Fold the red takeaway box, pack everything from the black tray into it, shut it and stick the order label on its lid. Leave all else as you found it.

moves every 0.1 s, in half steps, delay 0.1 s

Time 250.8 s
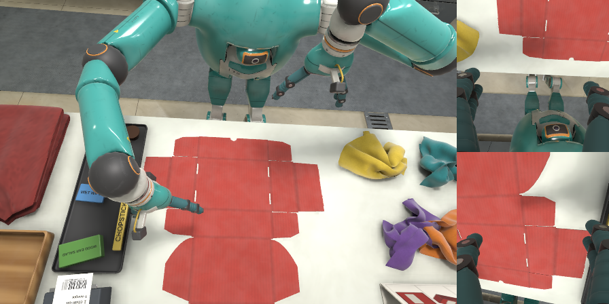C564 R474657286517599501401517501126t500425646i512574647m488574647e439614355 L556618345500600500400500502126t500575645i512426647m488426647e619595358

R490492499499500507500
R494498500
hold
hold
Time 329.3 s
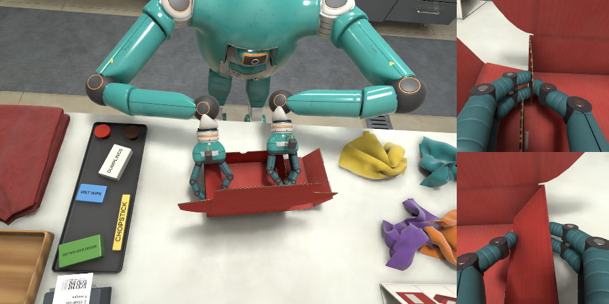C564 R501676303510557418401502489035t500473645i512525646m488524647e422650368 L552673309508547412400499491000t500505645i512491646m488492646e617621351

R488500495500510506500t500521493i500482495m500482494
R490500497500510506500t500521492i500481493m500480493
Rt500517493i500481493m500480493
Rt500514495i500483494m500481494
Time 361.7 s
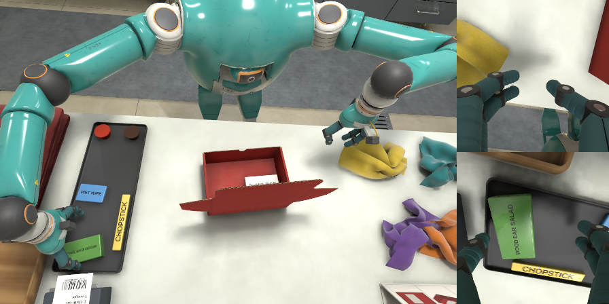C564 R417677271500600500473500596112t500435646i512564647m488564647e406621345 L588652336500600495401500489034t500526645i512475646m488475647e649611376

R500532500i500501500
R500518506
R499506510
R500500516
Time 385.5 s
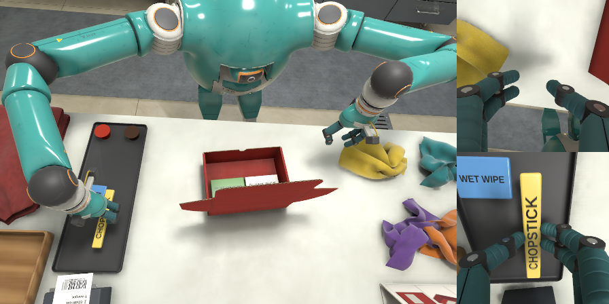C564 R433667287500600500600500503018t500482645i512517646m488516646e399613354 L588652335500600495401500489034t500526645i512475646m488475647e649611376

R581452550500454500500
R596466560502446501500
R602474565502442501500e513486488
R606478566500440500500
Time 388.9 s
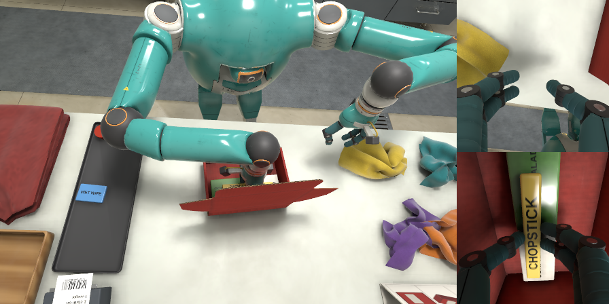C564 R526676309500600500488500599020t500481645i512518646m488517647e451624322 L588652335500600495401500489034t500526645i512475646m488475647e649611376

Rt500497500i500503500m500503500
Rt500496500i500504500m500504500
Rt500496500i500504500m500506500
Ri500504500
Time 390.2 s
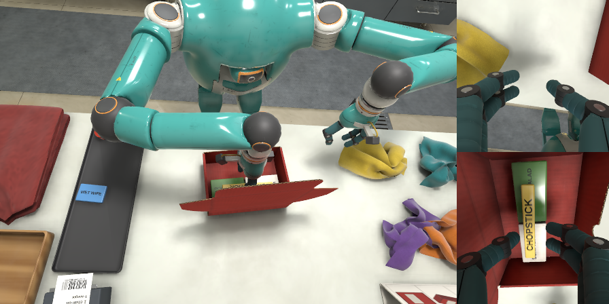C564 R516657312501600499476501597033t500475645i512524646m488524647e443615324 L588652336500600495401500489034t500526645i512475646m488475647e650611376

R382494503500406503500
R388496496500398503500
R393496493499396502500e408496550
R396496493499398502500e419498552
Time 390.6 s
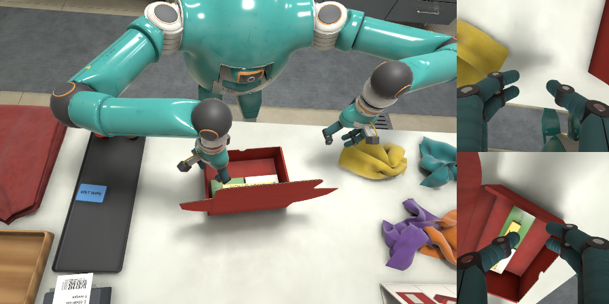C564 R494656312500600500422501563033t500475645i512524646m488524647e421615334 L588652335500600495401500489034t500526645i512475646m488475647e650611376

R397496491500400503500e425500554
R401500490500402503500e436496553
R409500481499404502500
R419502463499406502500
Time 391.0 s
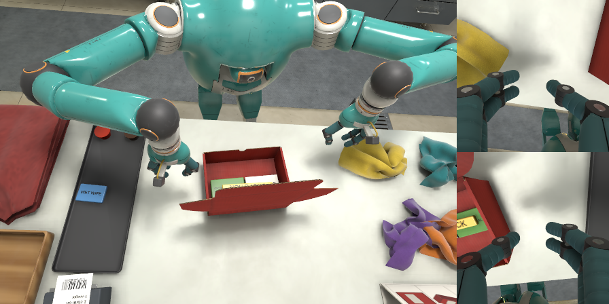C564 R472655310500600500400500492033t500475645i512524646m488524647e406615346 L588652335500600495401500489034t500526645i512475646m488475647e650611376

R429506448499410502500
R431508439499410502500
R435508437499410502500
R446508446497424503500
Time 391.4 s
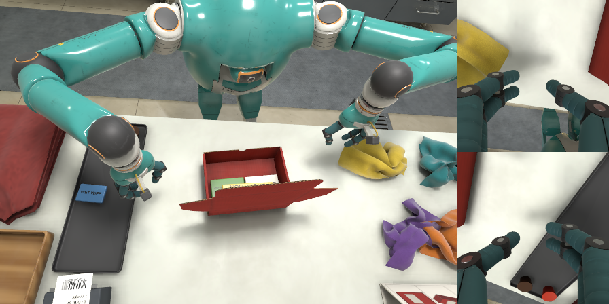C564 R455657298501600500428501430033t500475645i512524646m488524647e403617349 L588652335500600495401500489034t500526645i512475646m488475647e650611376

R460508461497444503500
R477504478499466502500
hold
hold
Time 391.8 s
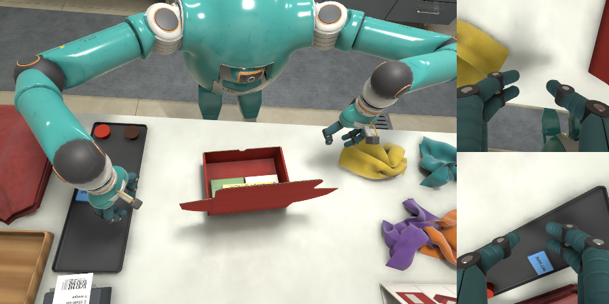C564 R448658291500600500457500410033t500475645i512524646m488524647e403618348 L588652335500600495401500489034t500526645i512475646m488475647e649611376

hold
R501500498
B498501498
R500500500 B492506490
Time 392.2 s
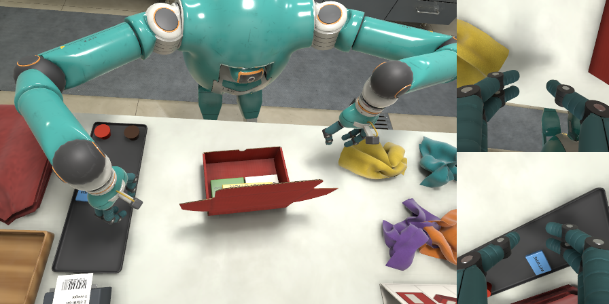C564 R448658291500600500457500410033t500475645i512524646m488524647e404618349 L588652335500600495401500490034t500526645i512475646m488475647e649611376

B482514478
B473522466
B465528457
B461532451
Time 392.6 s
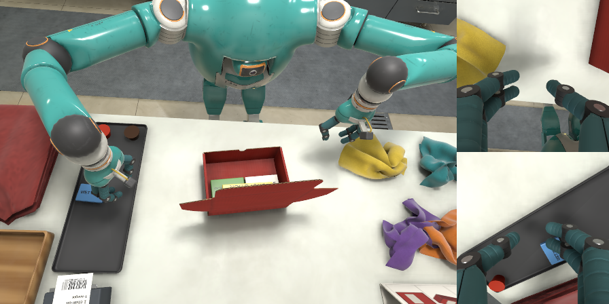C564 R442658314500600500447500415033t500475645i512524646m488524647e404618372 L585652342500600495400500501034t500526645i512475646m488475647e651611375

B460533450
B461532451
B465528456
B471523463
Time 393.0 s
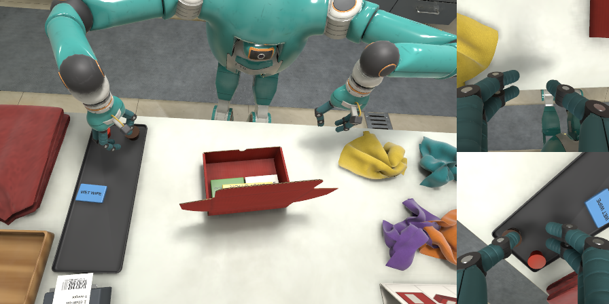C564 R438657345500600500435500424033t500475645i512524646m488524647e409618408 L584652352499600495401500515034t500526645i512475646m488475647e654611374

B480516474
B490508487
hold
hold
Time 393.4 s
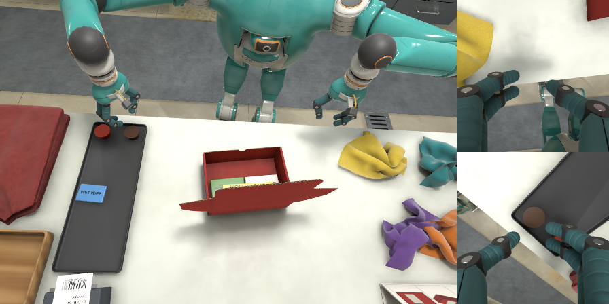C564 R437658352500600500433500426033t500475645i512524646m488524647e411618420 L584652354499600495402500519034t500526645i512475646m488475647e654611374

hold
hold
hold
hold
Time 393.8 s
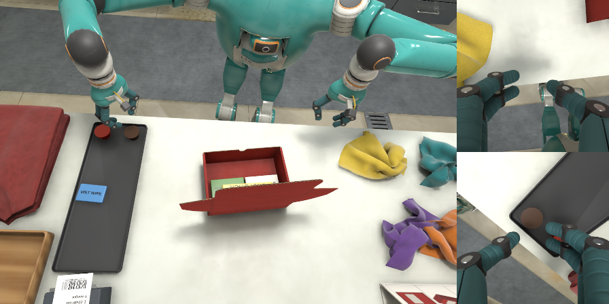C564 R437658351500600500433500426033t500475645i512524646m488524647e411618420 L584652354499600495402500519034t500526645i512475646m488475647e654611374

R498502499t500499500i500501500m500501500
R493510502500502500500t500490500i500510500m500510500
R490518505t500482500i500518500m500518500
R492514504t500483500i500517500m500517500
Rt500490500
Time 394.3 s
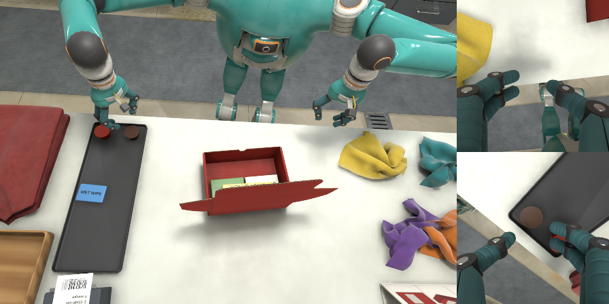C564 R436660352500600500432500427062t500459645i512539647m488539647e411618421 L584652354499600495402500519034t500526645i512475646m488475647e654611374

hold
hold
R500530497
R498560493
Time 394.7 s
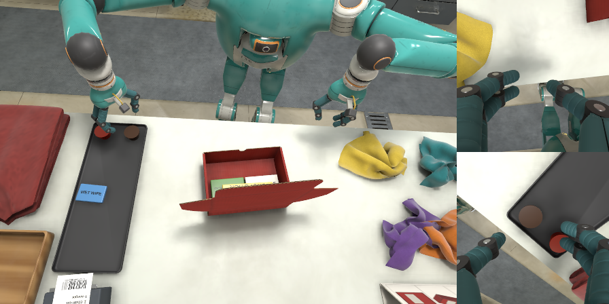C564 R436663352500600500432500427070t500456645i512543646m488543647e410619421 L584652354499600495402500519034t500526645i512475646m488475647e654611374

R498572493
R498570496
R501562498
R500550500
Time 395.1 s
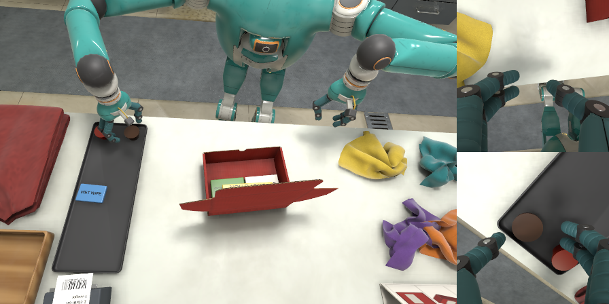C564 R435677351500600500432500427070t500456645i512543646m488543647e410625422 L584652354499600495402500519034t500526645i512475646m488475647e654611374

R500528500
R500508500
hold
Rt500499500
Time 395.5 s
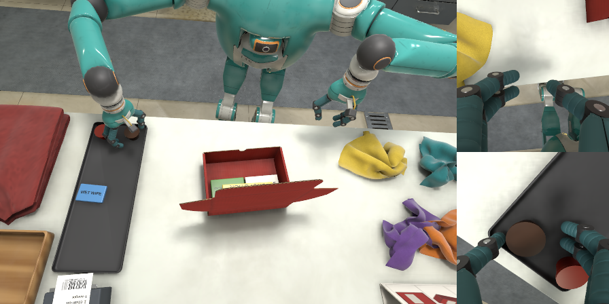C564 R435682351500600500432500427070t500456645i512543646m488543647e410626422 L584652354499600495402500519034t500526645i512475646m488475647e654611374

Rt500504500i500496500m500496500
Rt500512500i500488500m500488500
Rt500512500i500488500m500488500
Rt500512500i500488500m500488500
Rt500512500i500488500m500488500
Rt500502500i500499500m500499500
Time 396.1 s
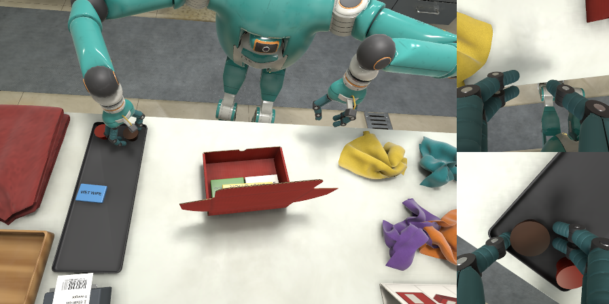C564 R435682351500600500432500427039t500472646i512528647m488528647e410626422 L584652354499600495402500519034t500526645i512475646m488475647e654611374

Rt500505499i500496499m500496499
Rt500510497i500492498m500493498
Rt500516495i500487497m500487497
hold
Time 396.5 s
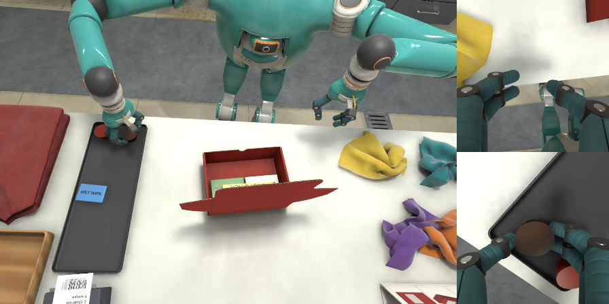C564 R435682351500600500432500427034t500475645i512527646m488525646e410626422 L584652354499600495402500519034t500526645i512475646m488475647e654611374

R500496500t500514496i500487497m500489497
R500472500t500509497i500491498m500493498
R501444498
R511426496500504500500
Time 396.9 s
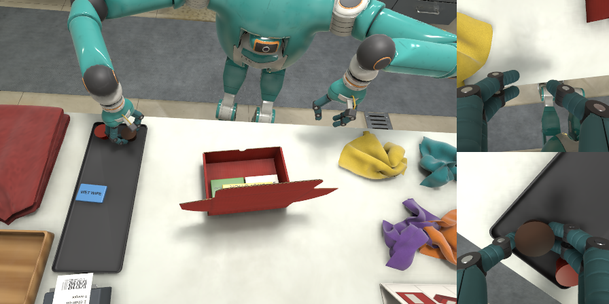C564 R435676351500600500432500427033t500475645i512526646m488525646e410624422 L584652354499600495402500519034t500526645i512475646m488475647e654611374

R526422491500506500500
R560438475500512500500
R592462463503520500500
R610476454503524500500e549488424
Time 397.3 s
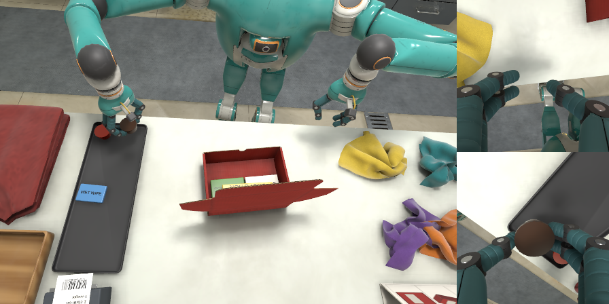C564 R445663347500600499427500432033t500475645i512526646m488524646e415622411 L584652354499600495402500519034t500526645i512475646m488475647e654611374

R612480451500524500500e558478423
R613482454500524500500t500511497m500492498e561470431
R613486457500524500500t500510498m500493498e568476432
R613486459498524499500m500492498e574486434
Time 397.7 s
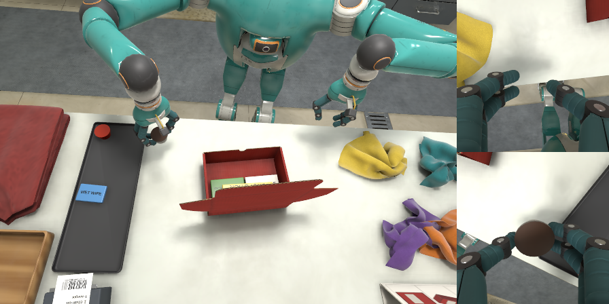C564 R470658337500600500415500447033t500475645i512526646m488524646e430616395 L584652354499600495402500518034t500526645i512475646m488475647e654611374

R618492466498524499500m500493498
R620496476498524499500
R622504483501524498500
R619502486500524500500
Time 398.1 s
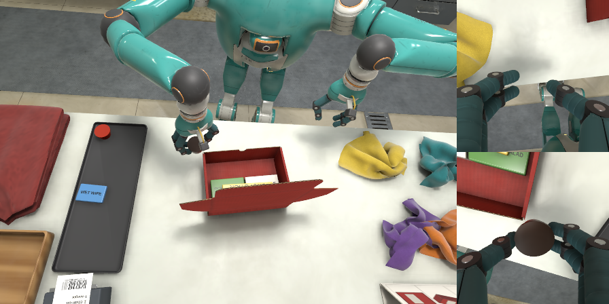C564 R496657330500600500407500463033t500475645i512526646m488524646e448616382 L584652354499600495402500519034t500526645i512475646m488475647e654611374

R623502489498524499500
R616504491498522499500
R606504490498520499500
R583502492498516499500
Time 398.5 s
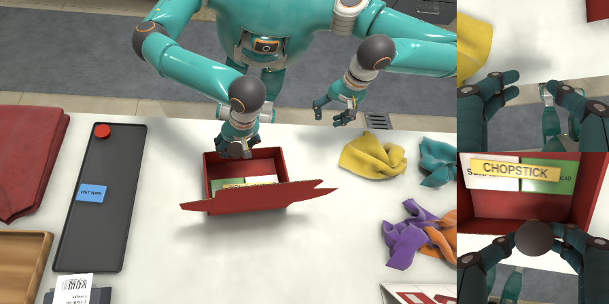C564 R522658328500600500402500480033t500475645i512526646m488524646e468615375 L584652354499600495402500519034t500526645i512475646m488475647e654611374

R559502495500512500500
R529502496
R508500499498502499500
hold
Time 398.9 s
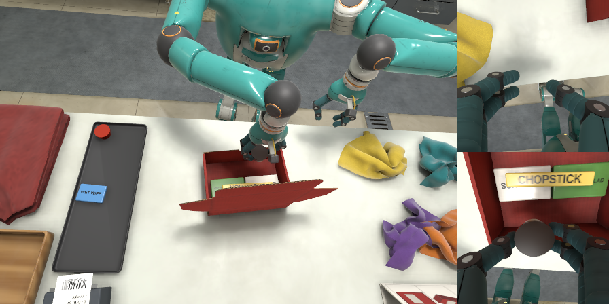C564 R533659327499600500401499488033t500475645i512526646m488524646e476614374 L584652354499600495402500519034t500526645i512475646m488475647e654611374

hold
R498524499
R498548499
R497560500
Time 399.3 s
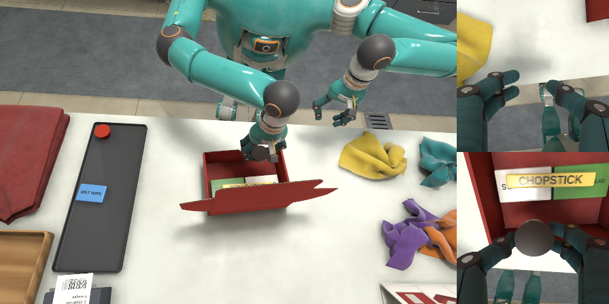C564 R533662327500600500401500488033t500475645i512526646m488524646e475617374 L584652354499600495402500519034t500526645i512475646m488475647e655611374

R498560499500502500500
R498560499
R500556500
R500548500
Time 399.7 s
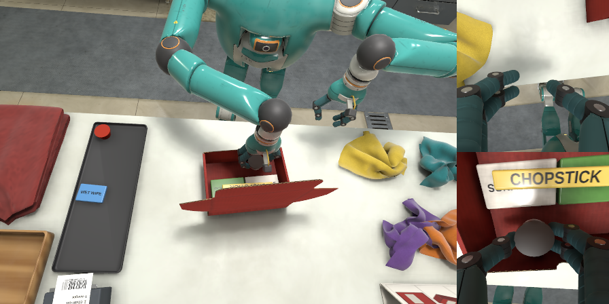C564 R533677327500600500401500489033t500475645i512526646m488524646e474624373 L584652354499600495402500519034t500526645i512475646m488475647e654611374

R500540500
R500524500
hold
hold
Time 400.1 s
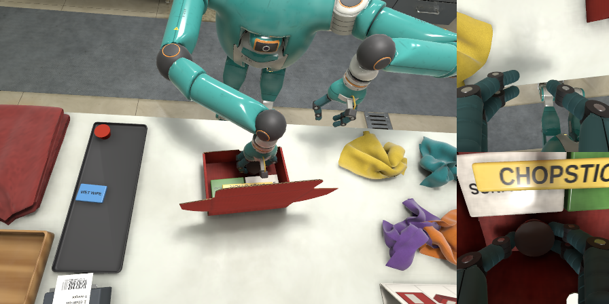C564 R533682327500600500401500489033t500475645i512526646m488524646e474627374 L584652354499600495402500518034t500526645i512475646m488475647e654611374

Rt500507498i500493499m500495499
Rt500503500i500498500m500498500
Rt500499500i500501500m500501500
Rt500498500i500502500m500502500
Rt500497500i500503500m500503500
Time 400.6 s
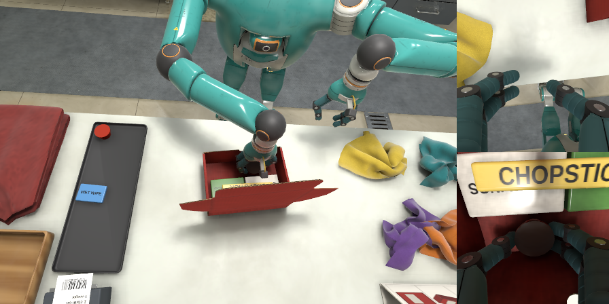C564 R533682327500600500401500489037t500473646i512528647m488526647e474627374 L584652354499600495402500519034t500526645i512475646m488475647e654611374

Rt500496500i500504500m500504500
Rt500490500i500509500m500510500
Ri500507500
hold
